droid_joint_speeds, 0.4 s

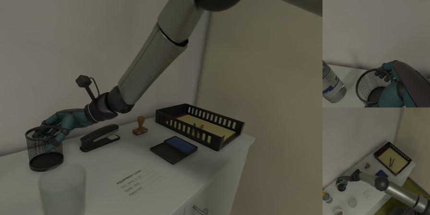R joints -20 81 -15 59 119 39 -66, 729 293 70, -4 75 -66, 100 5 0, 72, tips 15 4 124, 21 90 125, 4 93 125, -12 89 121, -28 89 109. Torso joints 711. Camera 228 398 330, 63 -71 -30, -72 -69 11

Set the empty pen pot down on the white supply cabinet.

[0.01, 0.00, 0.00, 0.00, -0.01, 0.01, 0.00, 0.16, -0.003, -0.062, 0.001, 0.001, 0.035, -0.001, 0.000, 0.027, 0.000, 0.000, 0.022, 0.000, 0.000, 0.010, -0.004, 0.000]
